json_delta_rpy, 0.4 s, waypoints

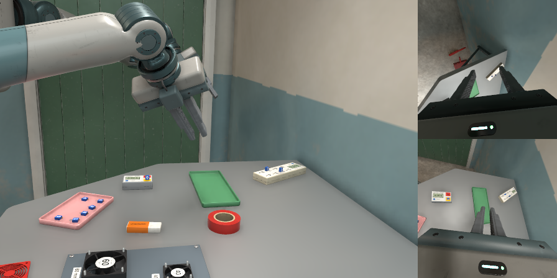R 716 116 161, 2 68 -73, 86 36 36, 15. L 543 456 167, 66 -1 -75, 59 62 52, 70. Camera 1075 -509 332, -45 86 -25, 88 47 4

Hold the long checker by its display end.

{"right": {"position": {"x": 17.1, "y": 93.1, "z": -34.2}, "rotation": {"roll": 12.9, "pitch": 9.5, "yaw": -19.6}}, "left": {"position": {"x": 129.7, "y": -11.3, "z": -34.7}, "rotation": {"roll": 21.0, "pitch": 11.5, "yaw": -10.8}}}
